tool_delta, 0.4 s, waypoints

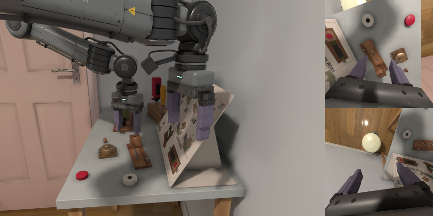R 57 175 423, 0 100 0, -51 0 86, 94. L -110 284 650, 0 100 1, -94 -1 35, 60. Base. Camera 414, 1 31 95, 100 -2 0

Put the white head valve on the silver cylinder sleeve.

R500500500 L604441577500500500500 B500500500
